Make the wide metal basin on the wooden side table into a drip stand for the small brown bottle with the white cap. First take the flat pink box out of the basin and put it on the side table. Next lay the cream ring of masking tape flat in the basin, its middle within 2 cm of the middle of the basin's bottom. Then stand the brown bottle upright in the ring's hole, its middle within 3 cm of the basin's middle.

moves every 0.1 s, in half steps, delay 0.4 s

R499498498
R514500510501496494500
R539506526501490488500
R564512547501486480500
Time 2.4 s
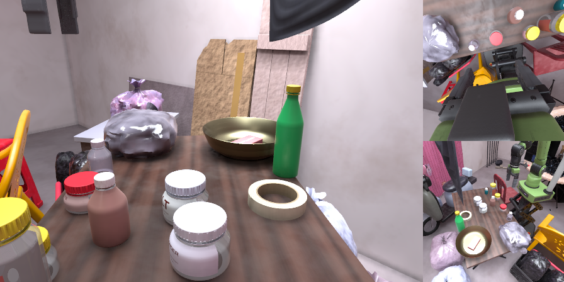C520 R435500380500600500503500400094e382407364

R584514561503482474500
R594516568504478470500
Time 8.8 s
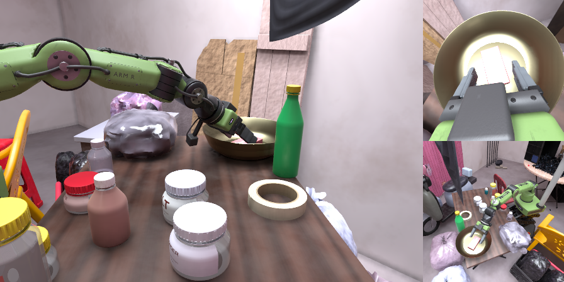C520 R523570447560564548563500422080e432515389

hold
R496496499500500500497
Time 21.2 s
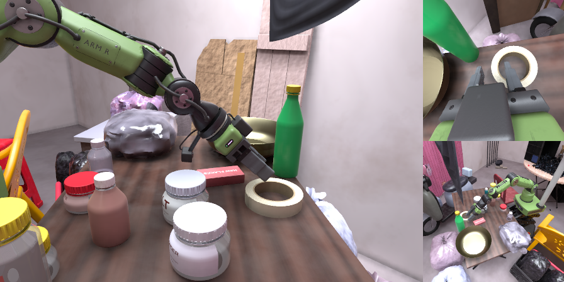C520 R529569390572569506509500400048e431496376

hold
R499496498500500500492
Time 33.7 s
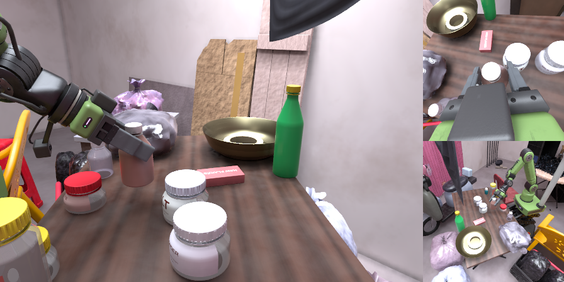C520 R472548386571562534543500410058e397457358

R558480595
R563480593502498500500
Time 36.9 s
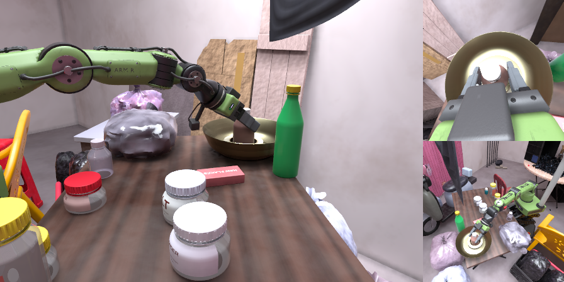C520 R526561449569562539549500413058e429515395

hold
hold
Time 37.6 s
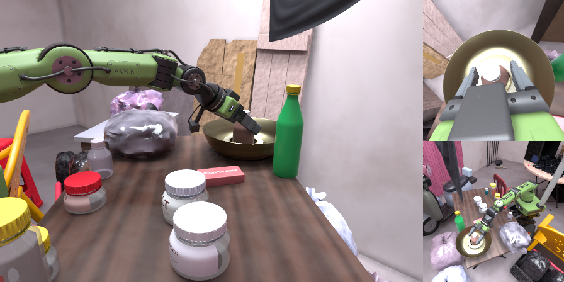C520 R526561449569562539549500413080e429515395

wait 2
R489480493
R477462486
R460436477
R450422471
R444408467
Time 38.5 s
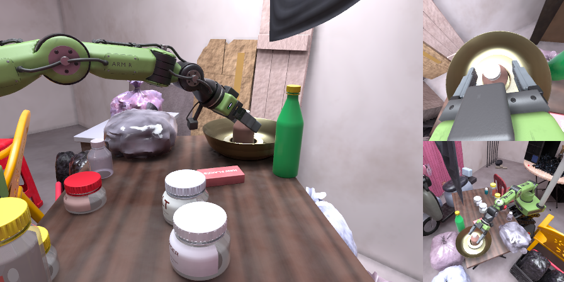C520 R522555446569562539549500413080e427502393

R461438475
R479466486
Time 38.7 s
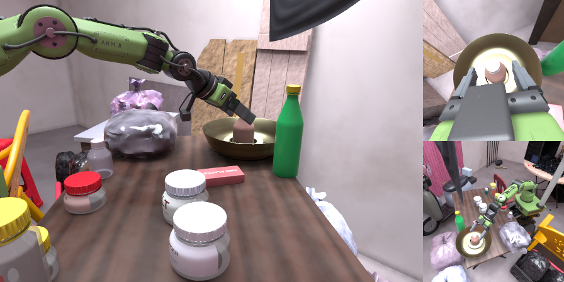C520 R518548444569561539549500413080e422490390

hold
R499496498
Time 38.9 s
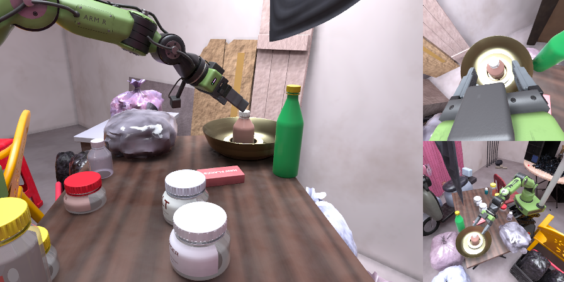C520 R513539441569561539549500413080e417481387

hold
R499496498
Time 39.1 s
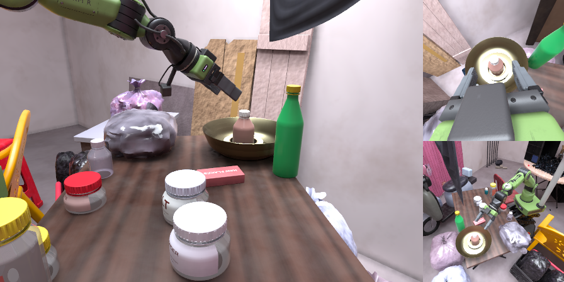C520 R509534439569561539549500413080e414477386

hold
hold
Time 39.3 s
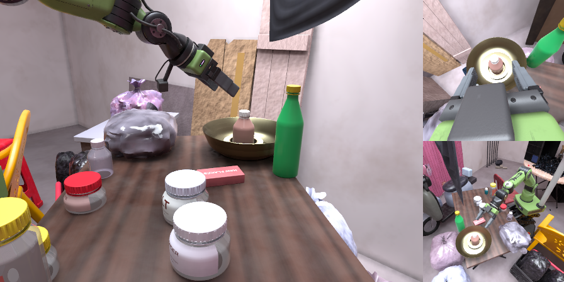C520 R509533439569562539549500413080e414477386

hold
hold
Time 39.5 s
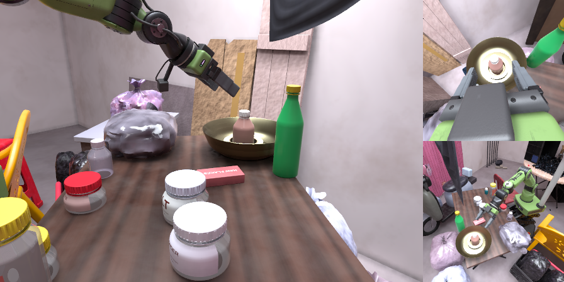C520 R509533439569562539549500413080e414477386

hold
hold
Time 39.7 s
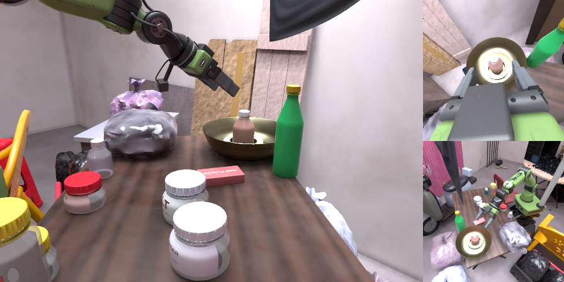C520 R509533439569562539549500413080e414477386

hold
hold
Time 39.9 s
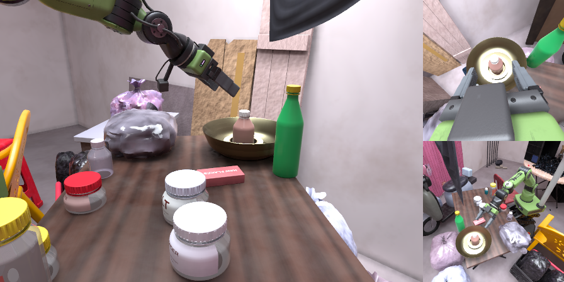C520 R509533439569562539549500413080e414477386

hold
hold
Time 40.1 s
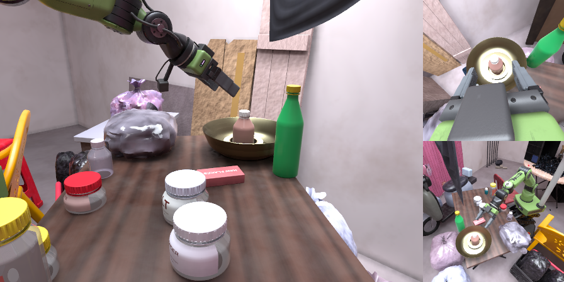C520 R509533439569562539549500413080e414477386

hold
hold
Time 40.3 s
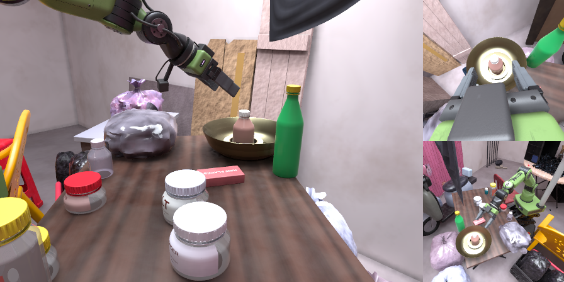C520 R509533439569562539549500413080e414477386

done
